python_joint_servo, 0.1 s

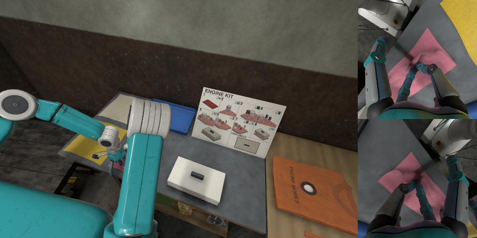R joints 135 29 -144 120 -50 23 160, 374 -150 31, 1 0 -100, 7 100 0, 0, tips 0 -8 126, 76 0 122, 0 4 127, -80 0 120. L joints 122 15 -117 92 -56 47 158, 399 -24 30, 1 0 -100, 19 98 0, 0, tips 0 5 124, 75 0 122, 0 -8 126, -80 0 120. Torso joints 362. Base. Camera 55 -373 782, 68 12 -72, 20 -98 3
right.servo_j([2.356, 0.507, -2.507, 2.093, -0.880, 0.396, 2.786])
right.gripper.move(0.000)
right.move_thumb(0.000, -0.008, 0.126)
right.move_index(0.076, 0.000, 0.122)
right.move_middle(0.000, 0.004, 0.127)
right.move_ring(-0.080, 0.000, 0.120)
left.servo_j([2.136, 0.255, -2.049, 1.603, -0.970, 0.820, 2.766])
left.gripper.move(0.000)
left.move_thumb(0.000, 0.005, 0.124)
left.move_index(0.075, 0.000, 0.122)
left.move_middle(0.000, -0.008, 0.126)
left.move_ring(-0.080, 0.000, 0.120)
torso.move(0.362)
base.move(0.000, 0.000, 0.000)

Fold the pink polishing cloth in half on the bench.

right.servo_j([2.353, 0.515, -2.503, 2.087, -0.876, 0.408, 2.777])
right.move_thumb(0.000, 0.011, 0.115)
right.move_middle(0.000, -0.020, 0.114)
right.move_ring(-0.084, 0.000, 0.118)
left.servo_j([2.135, 0.257, -2.047, 1.599, -0.968, 0.825, 2.760])
left.move_thumb(0.000, -0.008, 0.116)
left.move_index(0.076, 0.000, 0.122)
left.move_middle(0.000, 0.015, 0.111)
left.move_ring(-0.085, 0.000, 0.118)
